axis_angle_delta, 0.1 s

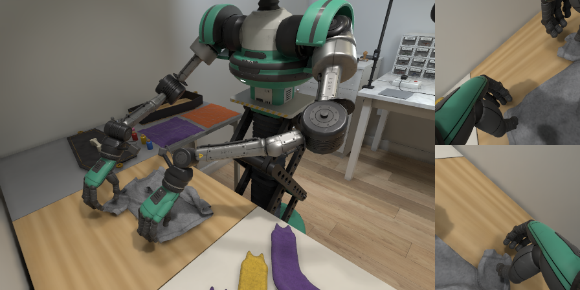R 622 -140 807, -1 4 -100, 99 13 0, 37, tips 15 21 124, 21 73 125, 4 73 125, -12 74 121, -27 75 109. L 567 55 798, -1 -5 -100, -100 10 0, 31, tips 15 -24 124, 21 -70 126, 4 -70 126, -12 -70 121, -28 -72 110. Base. Camera 770 536 1330, -59 -64 -50, -72 70 -5

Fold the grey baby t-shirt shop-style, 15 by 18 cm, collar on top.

right position: 0.0 0.0 -0.9; rotation: 0.24 -0.94 -0.25 0.2; gripper: 3.7; thumb: 0.0 0.1 0.0; middle: 0.0 -0.1 0.0; ring: 0.0 0.0 0.0; little: 0.0 -0.1 0.0
left position: 0.0 0.0 -0.8; rotation: 0.35 -0.82 0.45 0.1; gripper: 3.1; thumb: 0.0 0.0 0.0; index: 0.0 0.0 0.0; middle: 0.0 0.0 0.0; little: 0.0 0.0 0.0
base: 0.0 0.0 0.0
